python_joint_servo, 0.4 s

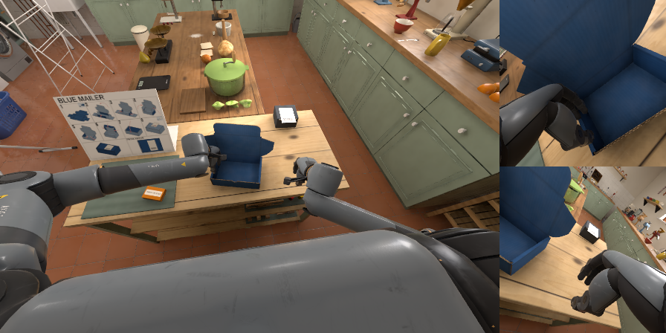R joints -15 59 -37 139 -4 -73 75, 388 -237 919, 0 -1 -100, 97 -24 0, 33, tips 17 22 124, 26 71 124, 6 72 125, -15 72 121. L joints 51 51 -83 108 37 -59 69, 513 87 865, -23 6 -97, -94 23 24, 31, tips 17 -22 123, 26 -72 124, 6 -68 122, -15 -72 121. Torso joints 754. Head -8 59. Camera 116 -10 1493, 51 -7 -86, -14 -99 0
right.servo_j([-0.261, 1.033, -0.639, 2.418, -0.069, -1.268, 1.308])
right.gripper.move(0.033)
right.move_thumb(0.017, 0.022, 0.124)
right.move_index(0.026, 0.071, 0.124)
right.move_middle(0.006, 0.072, 0.125)
right.move_ring(-0.015, 0.072, 0.121)
left.servo_j([0.883, 0.887, -1.442, 1.879, 0.638, -1.024, 1.202])
left.gripper.move(0.031)
left.move_thumb(0.017, -0.022, 0.123)
left.move_index(0.026, -0.072, 0.124)
left.move_middle(0.006, -0.068, 0.122)
left.move_ring(-0.015, -0.072, 0.121)
torso.move(0.754)
head.move(-0.140, 1.027)

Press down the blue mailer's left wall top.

right.servo_j([-0.254, 1.031, -0.640, 2.416, -0.063, -1.272, 1.305])
right.move_thumb(0.017, 0.022, 0.123)
right.move_index(0.026, 0.072, 0.124)
left.servo_j([0.867, 0.870, -1.452, 1.846, 0.631, -1.004, 1.197])
left.gripper.move(0.035)
left.move_thumb(0.017, -0.022, 0.124)
left.move_index(0.026, -0.072, 0.125)
left.move_middle(0.006, -0.076, 0.126)
